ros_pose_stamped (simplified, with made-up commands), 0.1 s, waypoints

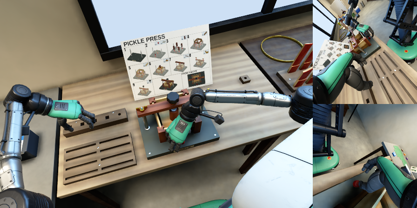R 385 83 62, 9 7 -99, -65 76 0, 33, tips 15 23 124, 23 71 125, 6 71 125, -10 40 67, -21 39 60. L 490 425 198, 0 0 -100, 3 100 0, 58, tips 15 -10 124, 24 -83 126, 6 -84 125, -10 -40 66, -22 -39 59. Base. Camera 70 183 796, 59 -6 -81, -24 -97 -10
right_pose: {position: {x: 0.3850, y: 0.0828, z: 0.0623}, orientation: {x: -0.343, y: 0.937, z: 0.019, w: 0.056}}
right_gripper: {position: 0.0334}
right_thumb: {thumb_x: 0.0148, thumb_y: 0.0227, thumb_z: 0.1243}
right_index: {index_x: 0.0234, index_y: 0.0709, index_z: 0.1253}
right_middle: {middle_x: 0.0063, middle_y: 0.0713, middle_z: 0.1255}
right_ring: {ring_x: -0.0099, ring_y: 0.0403, ring_z: 0.0665}
right_little: {little_x: -0.0210, little_y: 0.0393, little_z: 0.0596}
left_pose: {position: {x: 0.4898, y: 0.4253, z: 0.1976}, orientation: {x: -0.016, y: -1.000, z: -0.001, w: 0.000}}
left_gripper: {position: 0.0584}
left_thumb: {thumb_x: 0.0151, thumb_y: -0.0101, thumb_z: 0.1244}
left_index: {index_x: 0.0236, index_y: -0.0834, index_z: 0.1257}
left_middle: {middle_x: 0.0064, middle_y: -0.0836, middle_z: 0.1254}
left_ring: {ring_x: -0.0098, ring_y: -0.0403, ring_z: 0.0659}
left_little: {little_x: -0.0217, little_y: -0.0388, little_z: 0.0593}
base: {forward: 0.0000, left: 0.0000, turn_left: 0.000}

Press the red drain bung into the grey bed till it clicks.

right_pose: {position: {x: 0.3846, y: 0.0826, z: 0.0635}, orientation: {x: -0.343, y: 0.937, z: 0.020, w: 0.058}}
right_gripper: {position: 0.0339}
right_thumb: {thumb_x: 0.0149, thumb_y: 0.0218, thumb_z: 0.1242}
right_index: {index_x: 0.0233, index_y: 0.0709, index_z: 0.1253}
right_middle: {middle_x: 0.0062, middle_y: 0.0715, middle_z: 0.1251}
right_ring: {ring_x: -0.0099, ring_y: 0.0403, ring_z: 0.0667}
right_little: {little_x: -0.0213, little_y: 0.0393, little_z: 0.0589}
left_pose: {position: {x: 0.4900, y: 0.4250, z: 0.1979}, orientation: {x: -0.021, y: -1.000, z: -0.001, w: 0.000}}
left_thumb: {thumb_x: 0.0160, thumb_y: -0.0105, thumb_z: 0.1244}
left_index: {index_x: 0.0236, index_y: -0.0838, index_z: 0.1257}
left_middle: {middle_x: 0.0066, middle_y: -0.0838, middle_z: 0.1254}
left_ring: {ring_x: -0.0099, ring_y: -0.0405, ring_z: 0.0649}
left_little: {little_x: -0.0212, little_y: -0.0389, little_z: 0.0582}
base: {forward: -0.0002, left: 0.0000, turn_left: 0.000}
